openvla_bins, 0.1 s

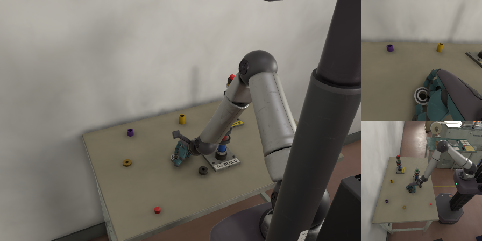R -25 157 1252, -51 70 50, 3 -56 83, 28, tips 16 17 108, 16 76 108, 6 44 74, -10 40 66, -21 39 60. Camera 1605, 1 -82 -57

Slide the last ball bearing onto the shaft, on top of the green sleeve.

128 128 128 128 128 128 41 128 126 128 128 129 128 128 128 128 128 128 128 128 128 128
